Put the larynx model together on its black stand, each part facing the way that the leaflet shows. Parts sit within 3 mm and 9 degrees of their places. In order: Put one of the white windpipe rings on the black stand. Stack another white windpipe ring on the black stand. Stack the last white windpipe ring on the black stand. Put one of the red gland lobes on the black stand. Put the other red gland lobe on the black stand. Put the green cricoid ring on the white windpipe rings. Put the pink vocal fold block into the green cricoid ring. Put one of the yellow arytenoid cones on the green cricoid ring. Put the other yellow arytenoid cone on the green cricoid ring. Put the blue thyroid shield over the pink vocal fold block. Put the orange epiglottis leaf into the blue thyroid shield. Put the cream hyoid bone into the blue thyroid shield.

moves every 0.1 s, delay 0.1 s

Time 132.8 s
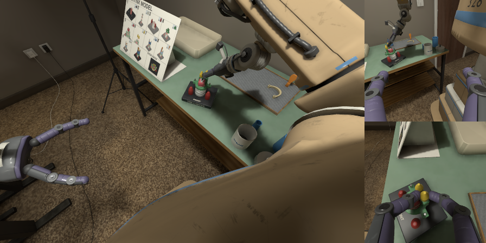C557 R529609383457571556579500561011t500485645i500512646e526519334 L443582284592528529529504404126t500575646i500426647e381575211

R501504499
R501503499
hold
hold
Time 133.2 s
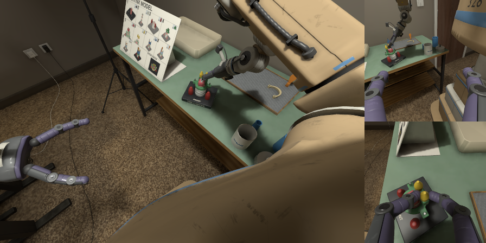C557 R529611383457571556579500561011t500485645i500512646e527521335 L443582284592528529529504404126t500575646i500426647e381575211

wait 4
R502498499
hold
hold
R501499499i500485494
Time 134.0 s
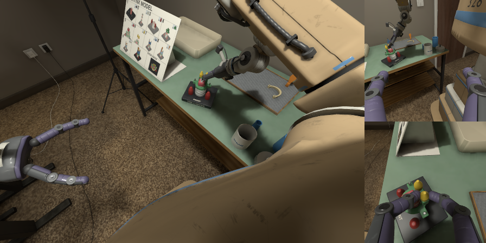C557 R529611383457571556579500561011t500485645i500512646e527521335 L443582284592527529529504404126t500575646i500426647e382575211

Rt500505498i500493498
R501498499t500499500i500501500
Rt500497500i500502500
Rt500496500i500504500
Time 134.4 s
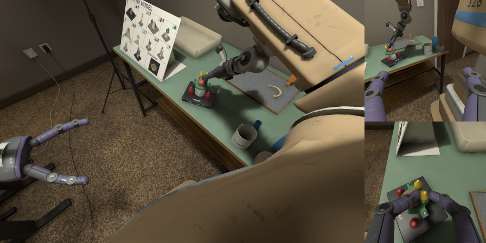C557 R529611383457571556579500561013t500484645i500513646e527521335 L443582284592527529529504404126t500575646i500426647e382575211

Rt500496500
hold
Rt500499500i500504500
hold
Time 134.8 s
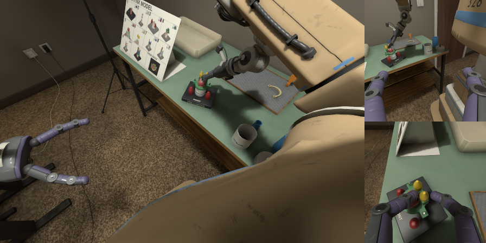C557 R529611383457571556579500561021t500480645i500517646e527521335 L443582284592527529529504404126t500575646i500426647e381575211

Ri500503500
Rt500499500
hold
hold
R501485499t500497500i500503500
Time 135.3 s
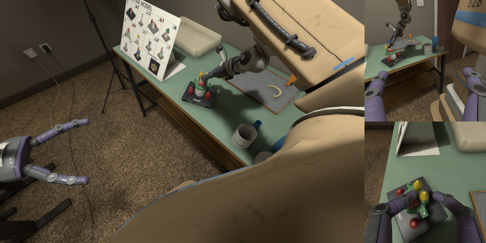C557 R529611383457571556579500561025t500479645i500520646e527521335 L443582284592527529529504404126t500575646i500426647e381575211

R503473500t500485500i500515500
R511471508498504499500t500474500i500527500
R522480517497509498500t500477500
R531491527495513498500t500486500
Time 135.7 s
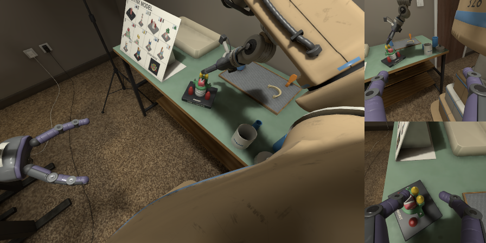C557 R532603386460572556581500558061t500460646i500537647e526515333 L444582284592527529529504404126t500575646i500426647e381575211

R537502532494515498500e508505506
R540507534494517497500i500503500e511507508
R542508535494518496500
R542508535494518497500
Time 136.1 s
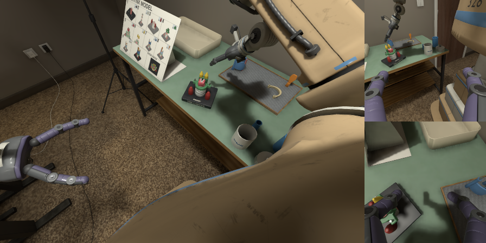C557 R547604399474578557592502539080t500452646i500548647e530515335 L443582284592528529529504404126t500575646i500426647e381575211

R541508535494517498500
R541508535494517498500
R540508535494517498500e532517513
R540508535494517499500e541520513
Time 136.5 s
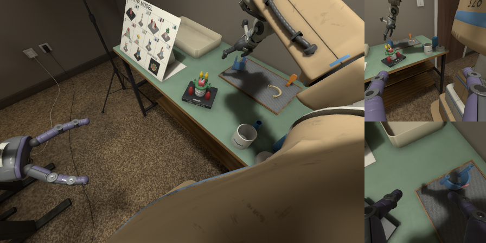C557 R565608414490584553599501516080t500452646i500548647e539521340 L443582284592528529529504404126t500575646i500426647e381575211

R538508533494516499500e547523511
R532510526495513499500
R522509518497509499500
R512505509499505499500
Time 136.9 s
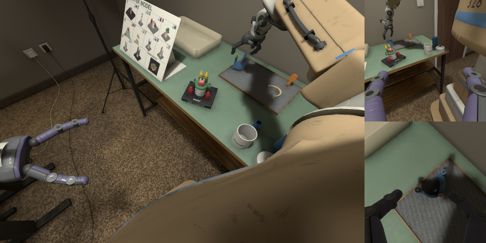C557 R579612427502588547600501495080t500452646i500548647e557529344 L443581284592528529529504404126t500575646i500426647e381575211

R504500502501502500500
L499499498
hold
hold
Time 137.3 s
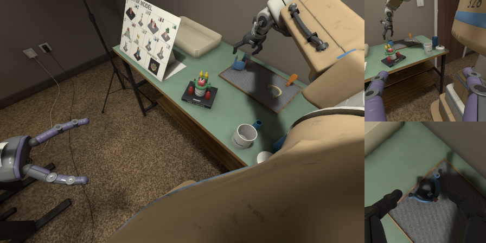C557 R581613429503588547600500492080t500452646i500548647e562533345 L443581284592528529529504404126t500575646i500426647e381575211

hold
R499499497
hold
R499498497
R499497497
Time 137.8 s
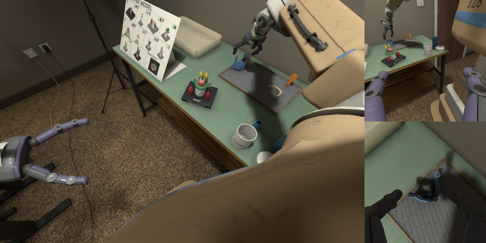C557 R581613428503588547600500492080t500452646i500548647e562533345 L443581284592528529529504404126t500575646i500426647e381575211

hold
hold
R499510498
R499523498
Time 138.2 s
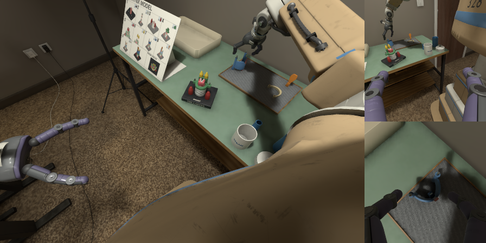C557 R581613428503588547600500492080t500452646i500548647e561533345 L443581284592528529529504404126t500575646i500426647e381575211

R500529497
R500527497
R500524498
R500520498
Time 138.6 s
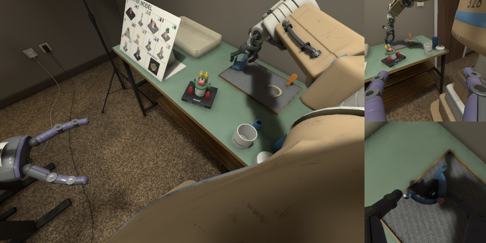C557 R580626428503588547600500492080t500452646i500548647e564542345 L443581284592528529529504404126t500575646i500426647e381575211

R500511497
R499503498
hold
R500497497
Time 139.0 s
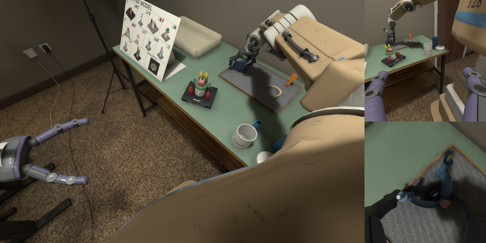C557 R580631428503588547600500492080t500452646i500548647e567548344 L443581284592528529529504404126t500575646i500426647e381575211

hold
R499497497500500499500
hold
hold
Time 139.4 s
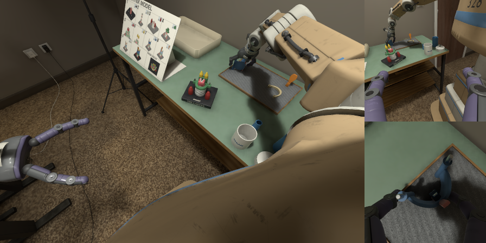C557 R580630428504588547600500492080t500452646i500548647e567548344 L443581284592528529529504404126t500575646i500426647e381575211

hold
hold
hold
R499497497
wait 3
Rt500506500i500495500
hold
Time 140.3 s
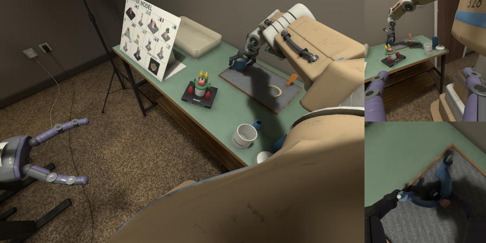C557 R580630428504588547600500492080t500452646i500548647e566547344 L443581284592528529529504404126t500575646i500426647e381575211

hold
Rt500504500i500495500
Rt500504500i500495500
Rt500504500i500495500
Rt500501500i500499500
Rt500505500i500491499
Rt500511499i500484498
Rt500514498i500479496
